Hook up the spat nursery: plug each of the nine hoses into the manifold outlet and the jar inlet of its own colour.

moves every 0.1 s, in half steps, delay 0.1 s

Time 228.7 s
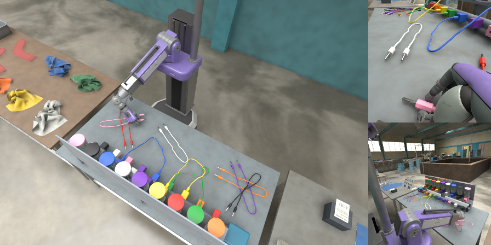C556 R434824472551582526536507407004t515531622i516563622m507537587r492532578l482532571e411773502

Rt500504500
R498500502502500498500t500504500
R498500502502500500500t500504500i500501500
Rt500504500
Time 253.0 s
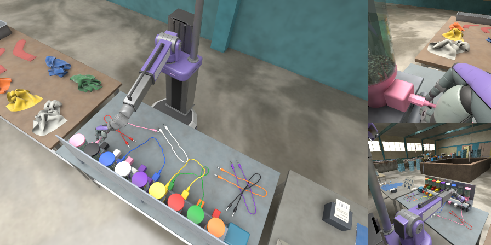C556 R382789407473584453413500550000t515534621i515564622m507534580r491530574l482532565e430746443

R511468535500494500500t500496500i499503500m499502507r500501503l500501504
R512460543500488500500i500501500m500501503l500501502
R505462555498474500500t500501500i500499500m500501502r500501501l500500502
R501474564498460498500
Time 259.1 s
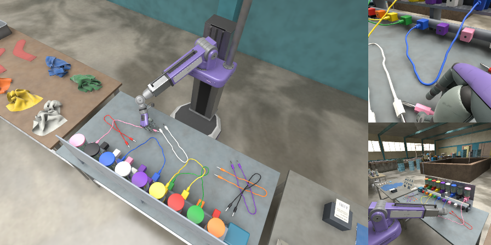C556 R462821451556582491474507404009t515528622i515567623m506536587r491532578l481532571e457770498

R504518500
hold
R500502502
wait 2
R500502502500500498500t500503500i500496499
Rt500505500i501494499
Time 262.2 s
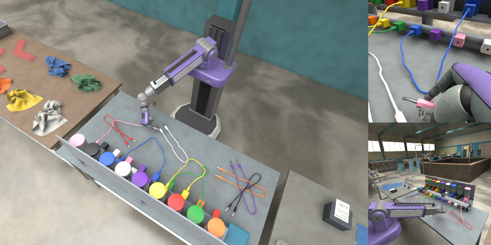C556 R462811450554582483461506408000t515537623i517561622m507532571r492529565l483531557e462763500

R503418462498572502500t505528486i503476491m500500499
R502426454498574504500t506531484i505472489
R502436448500576504500t506533482i506469487
R503446444500576504500t507536479i507466484
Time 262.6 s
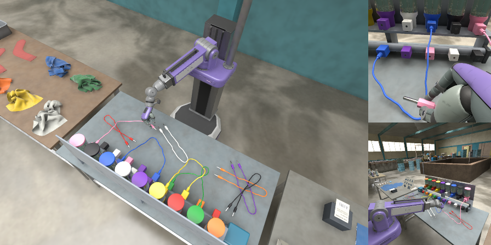C556 R462795442539583460424506436000t515538622i516561622m507533570r492529564l483531557e479749499

R503454440498576504500
R503460436498574506500
R504466432500576506500
R502472430500578506500
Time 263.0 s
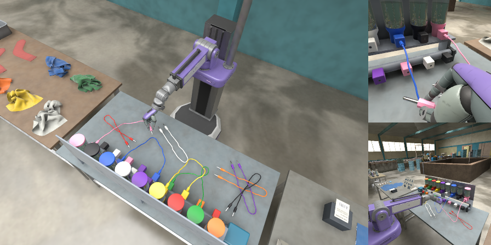C556 R461786430514583447402504481000t514538622i516561622m507533570r492529564l483531557e495741485

R500478426501574506500
R499480418501570506500
R497490415502560504500
R497508417502548502500
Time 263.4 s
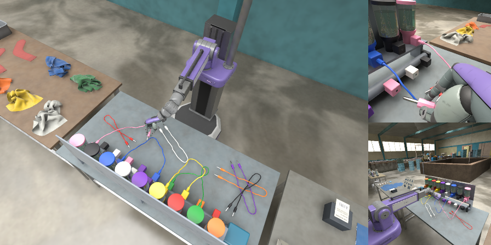C556 R460781415485584447405501530000t514538622i516561622m507533570r492529564l483531557e505738459

R496534433502532502500
R494562451500516500500
R492584471500506500500t507529485i505473490l501500500
R491594485t506523489i503480493r500500498
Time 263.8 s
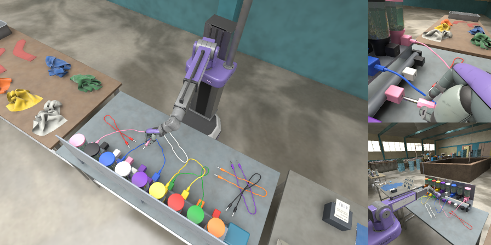C556 R459787401472584454415500552000t514538622i516561622m507533570r492529564l483531557e507744436

R487592493t506526487i504476492
R480580500t506529484i505472489
R469560505t506532482i506468487l500500501
R459540513t506535479i505465484
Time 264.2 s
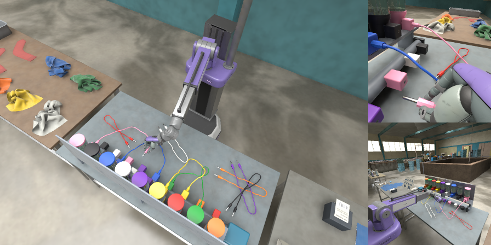C556 R456805399471584454415500553000t516538622i518561622m507533570r492528564l483531556e504760433

R451524516t506532482i505469487
R448518518t505526487i504476491
R453512514t504517493i502485496m500500499l500500499
R457508510t502520492i503483495l501500500
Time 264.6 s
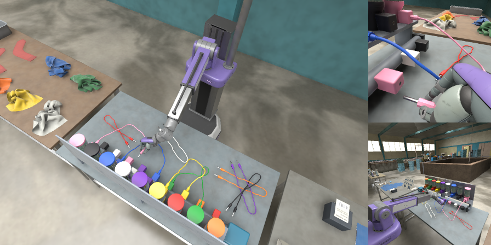C556 R447812401471584454415500552000t515538622i516561622m507533570r492528564l483531556e496766435

R465502507
R478500504
R488498503
hold
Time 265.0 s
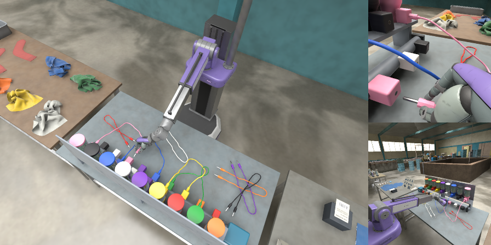C556 R440814402471584454415500552000t514538622i516562622m507532569r493528563l483531556e490767436

hold
R500496502
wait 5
R498496502
hold
hold
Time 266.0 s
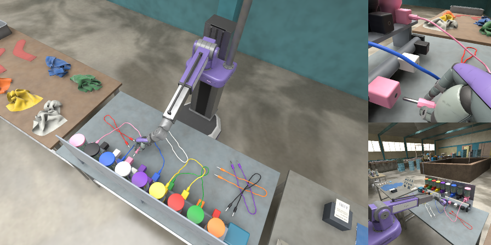C556 R439814402471584454415500553000t514538622i516562622m507532569r493528563l483531556e490767436

hold
R498498498500504500500
R497500494498506500500
R497500490498508500500
R495500490500506500500
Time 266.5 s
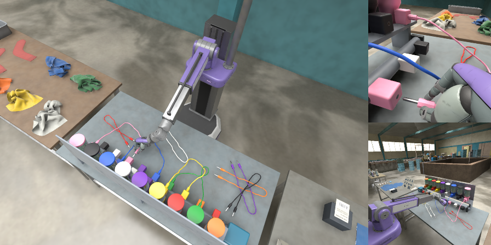C556 R439814401470584454416500555000t514538622i516562622m507532569r493528563l483531556e489767434

R493498489500504500500
R491498491
R493498489
R493498489
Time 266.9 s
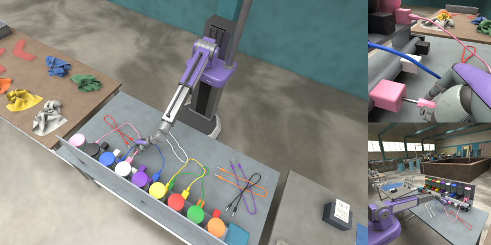C556 R438814399469584455418500557000t514538622i516562622m507532569r493528563l483531556e488767431

hold
R498498498
hold
R500496502
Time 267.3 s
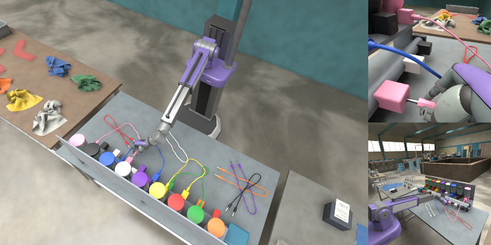C556 R437814397469584455418500557000t514538622i516562622m507532569r493528563l483531556e488768429

hold
hold
hold
R498498498500502500500t504521491i503480494m500500501l500500501
R497498494500504500500t504522490i503479493
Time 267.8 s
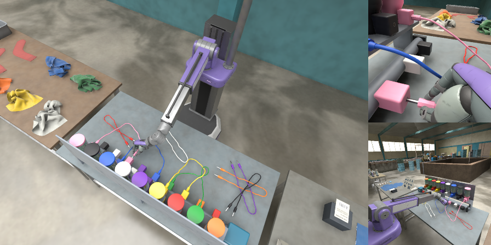C556 R437814397469584455418500557000t514538622i516562622m507532569r493528563l483531556e488767429

R495498490500508500500t504523490
R495498488500512500500t504524489i502476492
R495498486500514500500t506528486i504472490
R495498484500514500500t508531483i506467487
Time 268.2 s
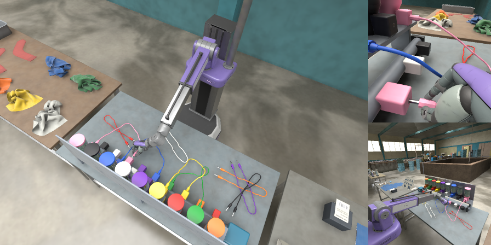C556 R436814396466584457421500561000t512540622i516563622m507533570r493528563l483531556e487768425

R497500484500514500500t509534480i507463484
R497500488500510500500t510538476i508460481
R499498494498502500500t511541473i509457477
R496500496498494500500
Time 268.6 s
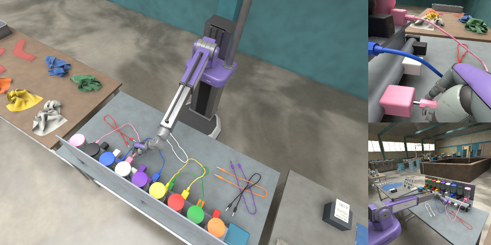C556 R436814394463584460427500569000t510541621i516563622m507533570r493528563l483531556e487768419

R498500502500486500500
R499500508500482500500m500500499
R501500506500486500500
hold
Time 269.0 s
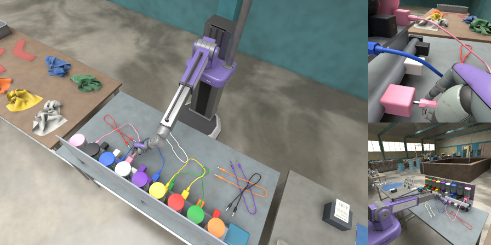C556 R435814394465584458423500563000t511541622i516563622m507533570r493528563l483531556e487768423

hold
Rt510539475i508459480
R500498504498500502500t508532482i506467486l501500500
R500498504498500500500t506524488i504475491
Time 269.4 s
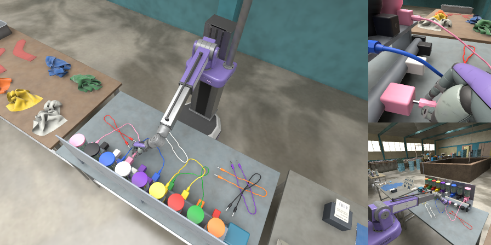C556 R436814394466584457421500561000t512540622i516563622m507533570r493528563l483531556e487768424

R501498506500498498500t505518493i503482495
R501500510502496498500t503510496i500490497
R503500516502494500500t503510497i499491498l501500501
R506500523500490500500t502508497i499493498m500500502r499501501l501500503
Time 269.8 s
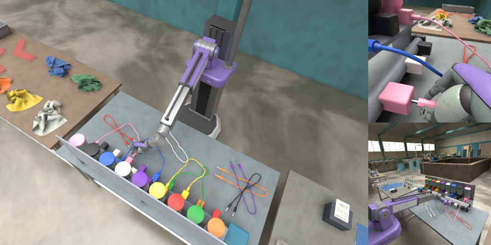C556 R436814395467584456420500560000t514538623i517563622m507533570r493528563l483531556e487768425

R508502529500486500500t501508497i500494499m500500504r499501503l500500505
R506502527500484500500m500500506r499501504l500500506
R504500522500484500500t499508497m500501505
R503498516m500501504r500500502l501501504
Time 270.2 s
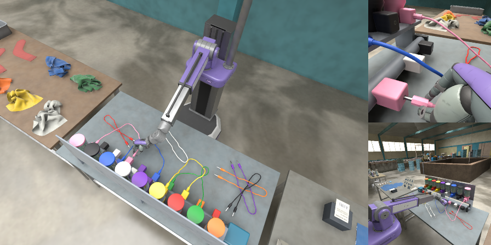C556 R437815399471584453415500552000t517537623i516563622m507533575r492529568l483531560e488768432

R501498510498496500500t499508497i501496499m500501504r500500502l501501504
Rt499507498r500500502
Rm500501503l500500503
Ri500498500m500501503r500500501l500500503
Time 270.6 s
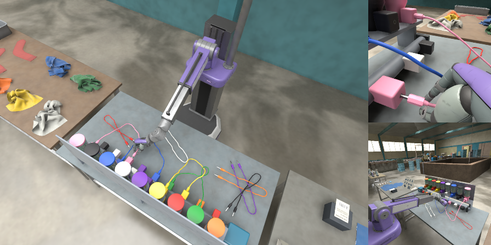C556 R438815400473583452413500550000t515539623i516561622m507534578r492530572l483531564e488768435

Rm500501503
hold
R498498500t501510496i501493498m500500503
R496498496502500500500m500500502
R495498492
R497498488
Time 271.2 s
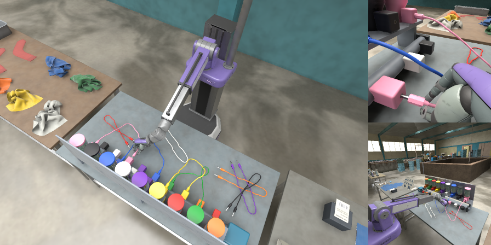C556 R438815400473584453413500550000t514539622i516561622m507534580r492530573l482531565e488768435

R497498486
R497498484
R498500482
R496500478t503510496i501491498
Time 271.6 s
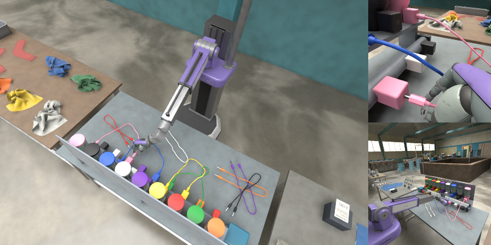C556 R437815398473584453413500550000t513540622i516562622m506534579r492530573l482531565e487768433

R496502478t504512496i502489498m500500501r500500498l501500500
R496502480t506512496i502486497m500499500
R492502481t507514495i503484496r500500497l501500499
R489500483i503482496m500499500
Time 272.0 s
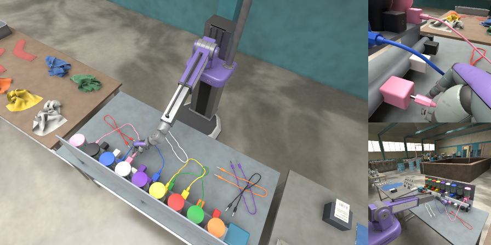C556 R437815396472584453413499550000t512540622i515565623m506534579r492530572l483531565e487769430

R489498483t505516494i503481495m500499499r500500497l501500499
R489496483t505517493i503480495l501500499
R491496483t505519492i503480494m501499498r499500497
R493498483t506520492i504479494r499500497l501500499
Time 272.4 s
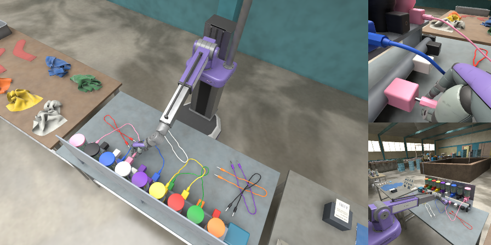C556 R435815394473584453413500550000t511540622i515564622m506534578r492530571l483531563e485768428

Rt507521491i504477493m501499498r500500497
Rt507522490m500499498r500500497l501500499
Rt508523490i504475492m500499497r500500497
Rt508524489i504474491r500500497l501500499
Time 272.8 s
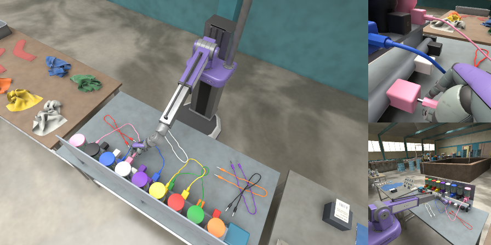C556 R435815393472584453414500550000t510540621i517564623m506534577r492530569l483530561e485768427

Rt508525488i501472490r500500497
R499498492
Rt511527487i501470489m501499497r499500497l500501499
hold
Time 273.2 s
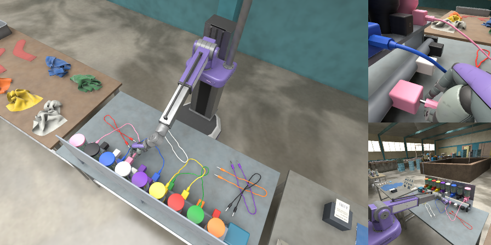C556 R434814392472584453413499550000t507541621i515564622m506534576r492530567l483530560e484768426

Rt512529485i506468488m500499497r499500497l501500499
R500500500
Rt512530484i505468487m500499497l501500499
R498502504
R498502506500500498500
R496502506m500499498r500500498
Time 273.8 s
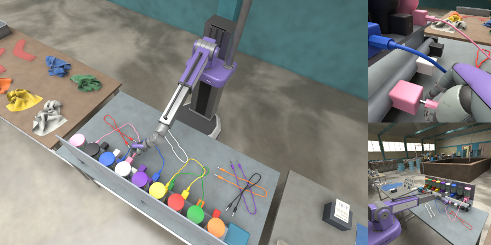C556 R434814392472584453413500550000t507540621i516563622m507534572r492529564l482531557e484768426

R496502506
R498502506
hold
hold
R500498502
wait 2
